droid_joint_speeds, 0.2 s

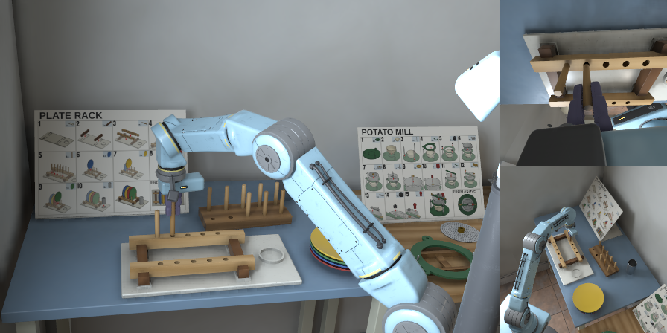R joints -7 45 -13 65 -14 84 1, 689 7 978, 0 0 -100, -51 -86 0, 10. Torso joints 467. Camera -153 886 1638, 52 -75 -40, -80 -59 6

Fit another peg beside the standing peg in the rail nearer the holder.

[0.01, 0.03, 0.00, 0.02, 0.03, -0.06, 0.01, 0.99, 0.000]
